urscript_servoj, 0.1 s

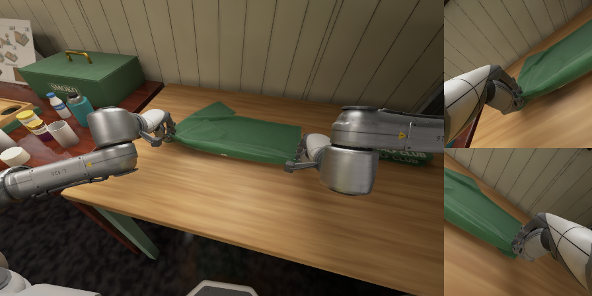R joints 69 65 -63 141 -143 97 -86, 511 -183 47, 28 -3 -96, 95 -12 28, 0, tips 18 48 132, 24 61 135, 6 60 135, -11 55 131. L joints 30 65 -39 142 23 -77 66, 564 243 48, 27 -4 -96, -95 12 -28, 0, tips 18 -47 132, 24 -63 135, 7 -64 135, -11 -57 131. Torso joints 563. Base. Head 7 46. Camera 134 10 462, 69 8 -72, 12 -99 0
servoj([1.2103, 1.1271, -1.0935, 2.4692, -2.4976, 1.6863, -1.4992]) # right
rq_move(255) # right
set_thumb([0.018, 0.048, 0.132]) # right
set_index([0.024, 0.061, 0.135]) # right
set_middle([0.006, 0.060, 0.135]) # right
set_ring([-0.011, 0.055, 0.131]) # right
servoj([0.5216, 1.1288, -0.6845, 2.4748, 0.3929, -1.3425, 1.1594]) # left
rq_move(255) # left
set_thumb([0.018, -0.047, 0.132]) # left
set_index([0.024, -0.063, 0.135]) # left
set_middle([0.007, -0.064, 0.135]) # left
set_ring([-0.011, -0.057, 0.131]) # left
set_torso([0.563])
set_base([0.000, 0.000, 0.0000])
set_head([0.1197, 0.7992])

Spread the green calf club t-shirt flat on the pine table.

servoj([1.1888, 1.1035, -1.1119, 2.4946, -2.5276, 1.7227, -1.4700]) # right
set_thumb([0.020, 0.071, 0.120]) # right
set_index([0.022, 0.044, 0.128]) # right
set_middle([0.006, 0.052, 0.131]) # right
servoj([0.4816, 1.1398, -0.7015, 2.4914, 0.3498, -1.3260, 1.1754]) # left
set_thumb([0.020, -0.070, 0.121]) # left
set_index([0.022, -0.046, 0.128]) # left
set_middle([0.006, -0.055, 0.131]) # left
set_ring([-0.011, -0.058, 0.131]) # left
set_base([0.000, 0.000, 0.0001])
